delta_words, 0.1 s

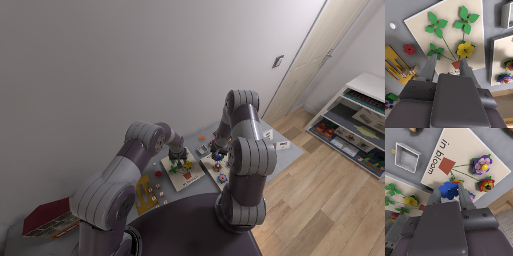R 152 763 411, 0 100 -2, 96 0 -29, 44. L -80 766 379, 0 100 1, 100 0 3, 58. Base. Head -17 50. Camera 872, 0 76 64, 100 0 0

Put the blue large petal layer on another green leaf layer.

R left 52 down 2 away 20 ccw 4 close 1 L left 53 up 1 near 18 tipaway 0 B500500500 E501500
